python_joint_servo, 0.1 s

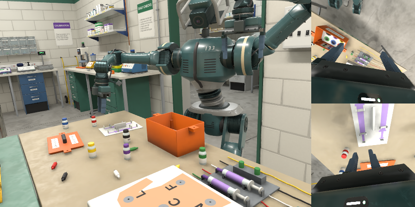R joints 106 72 -109 109 -93 80 -123, 443 -367 100, 13 -5 -99, 35 94 0, 32. L joints -8 130 37 116 137 -92 43, 321 265 333, 0 0 -100, 0 100 0, 110. Torso joints 385. Base. Camera 1174 509 383, -78 -58 -24, -58 81 -7
right.servo_j([1.845, 1.252, -1.910, 1.899, -1.632, 1.391, -2.139])
right.gripper.move(0.032)
left.servo_j([-0.132, 2.266, 0.647, 2.020, 2.384, -1.613, 0.751])
left.gripper.move(0.110)
torso.move(0.385)
base.move(0.000, 0.000, 0.000)

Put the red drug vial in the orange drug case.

right.servo_j([1.831, 1.353, -1.900, 1.851, -1.656, 1.380, -2.281])
